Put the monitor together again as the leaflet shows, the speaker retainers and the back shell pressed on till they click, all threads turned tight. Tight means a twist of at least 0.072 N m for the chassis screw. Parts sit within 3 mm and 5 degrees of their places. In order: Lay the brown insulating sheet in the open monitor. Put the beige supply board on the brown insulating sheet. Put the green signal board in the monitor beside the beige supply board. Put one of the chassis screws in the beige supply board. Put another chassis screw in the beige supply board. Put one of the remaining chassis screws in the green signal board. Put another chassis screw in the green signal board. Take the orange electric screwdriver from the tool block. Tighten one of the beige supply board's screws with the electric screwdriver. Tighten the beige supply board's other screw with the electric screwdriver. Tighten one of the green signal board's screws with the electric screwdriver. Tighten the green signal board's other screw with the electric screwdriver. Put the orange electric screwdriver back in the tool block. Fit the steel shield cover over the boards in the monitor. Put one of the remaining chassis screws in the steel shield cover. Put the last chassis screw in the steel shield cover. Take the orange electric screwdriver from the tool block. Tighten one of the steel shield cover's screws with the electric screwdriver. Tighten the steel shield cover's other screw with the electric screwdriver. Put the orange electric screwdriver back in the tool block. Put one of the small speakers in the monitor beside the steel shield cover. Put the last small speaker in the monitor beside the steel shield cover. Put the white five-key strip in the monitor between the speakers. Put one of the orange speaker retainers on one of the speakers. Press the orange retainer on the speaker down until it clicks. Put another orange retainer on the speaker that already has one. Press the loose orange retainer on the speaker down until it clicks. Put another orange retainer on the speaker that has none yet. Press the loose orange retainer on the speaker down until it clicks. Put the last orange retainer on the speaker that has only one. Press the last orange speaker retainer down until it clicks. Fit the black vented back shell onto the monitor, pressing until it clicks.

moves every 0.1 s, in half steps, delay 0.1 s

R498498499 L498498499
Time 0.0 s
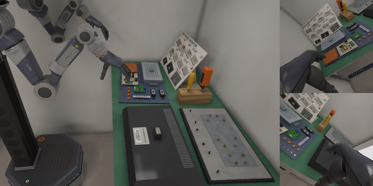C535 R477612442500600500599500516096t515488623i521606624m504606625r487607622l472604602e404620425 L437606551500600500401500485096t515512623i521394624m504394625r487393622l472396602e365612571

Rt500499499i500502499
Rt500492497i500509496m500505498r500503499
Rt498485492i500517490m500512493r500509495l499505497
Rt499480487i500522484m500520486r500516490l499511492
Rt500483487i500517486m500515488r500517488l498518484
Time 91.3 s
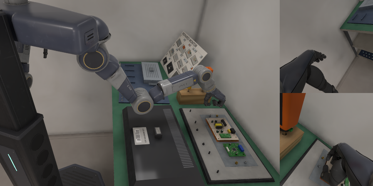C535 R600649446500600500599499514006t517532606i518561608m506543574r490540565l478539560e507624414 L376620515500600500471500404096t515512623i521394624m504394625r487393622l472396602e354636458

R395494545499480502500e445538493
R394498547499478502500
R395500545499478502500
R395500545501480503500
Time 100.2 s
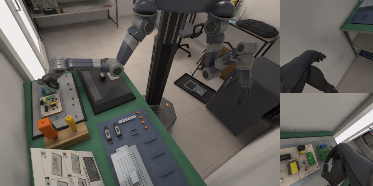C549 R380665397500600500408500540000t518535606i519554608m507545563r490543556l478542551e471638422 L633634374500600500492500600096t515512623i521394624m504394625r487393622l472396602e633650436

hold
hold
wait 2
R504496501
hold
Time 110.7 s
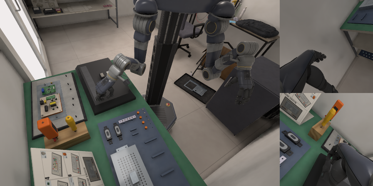C549 R465657374499600500417499444005t518533606i518562608m507544574r490540566l479539559e507655445 L633634374500600500492500600096t515512623i521394624m504394625r487393622l472396602e633650435

R604508472500462500500
R606512473500464500500
R606514473498464499500
R604518472500464497500
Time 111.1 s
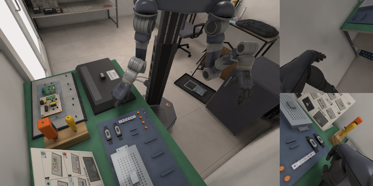C549 R488659367499600500435499424005t518533606i518562608m507544574r490540566l479539559e510655449 L633634374500600500492500600096t515512623i521394624m504394625r487393622l472396602e633650435

R603520471501464498500
R602522472500464500500
R600522474498464499500
R596522475498466499500
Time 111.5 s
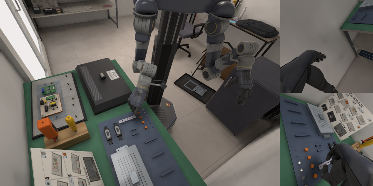C549 R511664361499600500459500409005t518533606i518562608m507544574r490540566l479539559e509655449 L633634374500600500492500600096t515512623i521394624m504394625r487393622l472396602e633650435

R575526481498474499500
R540530490498486499500
R515526498
R502512501500498500500
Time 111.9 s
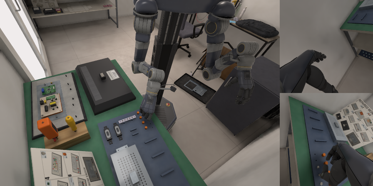C549 R524670357500600500474500404005t518533606i518562608m507544574r490540566l479539559e508655448 L633634374500600500492500600096t515512623i521394624m504394625r487393622l472396602e633650435

hold
hold
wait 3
R497500503
hold
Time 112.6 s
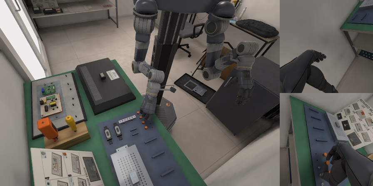C549 R524671357500600500474500403005t518533606i518562608m507544574r490540566l479539559e509655449 L633634374500600500492500600096t515512623i521394624m504394625r487393622l472396602e633650435

hold
hold
R499516502
R499532502
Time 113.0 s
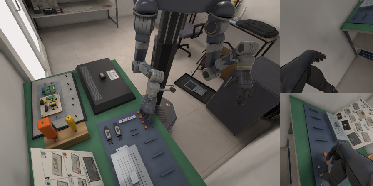C549 R524671357500600500474500403005t518533606i518562608m507544574r490540566l479539559e509655449 L633634374500600500492500600096t515512623i521394624m504394625r487393622l472396602e633650435

R500542503
R500542503
R499534502
R499522502
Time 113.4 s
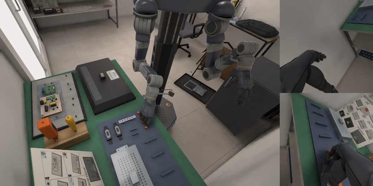C549 R524680357500600500474500403005t518533606i518562608m507544574r490540566l479539559e510655454 L633634374500600500492500600096t515512623i521394624m504394625r487393622l472396602e633650435

hold
hold
hold
Rt500504500i500495500
hold
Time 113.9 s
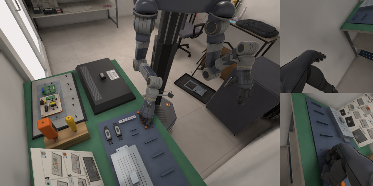C549 R524682357500600500474500403005t518533606i518562608m507544574r490540566l479539559e510655455 L633634374500600500492500600096t515512623i521394624m504394625r487393622l472396602e633650435

R499500502i500495500
Rt500502500i501495500
Rt500497500i501495500
Ri500497500
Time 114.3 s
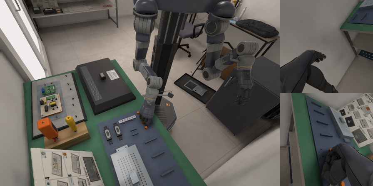C549 R524682357500600500474500403000t518536607i519556608m507544574r490540566l479539559e510655455 L633634374500600500492500600096t515512623i521394624m504394625r487393622l472396602e633650435

Rt500500499i500499499m500500499
Rt500504498i500498498m500500497r500500497l500501498
Rl501500497
Rt500502499m500500497r500500497
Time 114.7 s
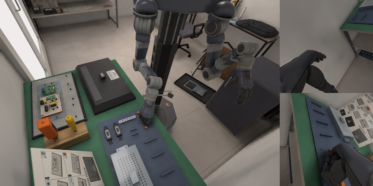C549 R524683357500600500474500403000t518535606i519554608m507544573r490540565l479539558e510655455 L633634374500600500492500600096t515512623i521394624m504394625r487393622l472396602e633650435

Rm500500497r500500497l500500498
Rm500500497
Rr500501498l500501499
R500496503
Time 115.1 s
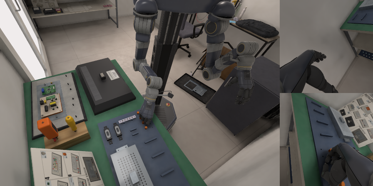C549 R524683357500600500474500403000t518535606i519554608m507544569r490540561l479539556e510655455 L633634374500600500492500600096t515512623i521394624m504394625r487393622l472396602e633650435

R500488503
R496478502500502497500
R488468505501504498500
R467460511500512500500t500503499m500500499r500500499l500500499
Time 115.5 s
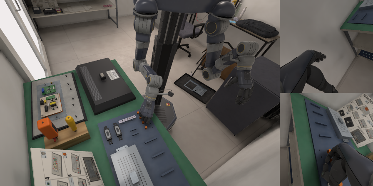C549 R523679357501600500473500404000t518535606i519554608m507544569r490541561l479540555e510655454 L633634374500600500492500600096t515512623i521394624m504394625r487393622l472396602e633650435

R440456519500522500500
R420454528500528500500m500500498
R413450530500530500500i501497499r499501499l500501499
R410448530500532500500t501504498i501496498
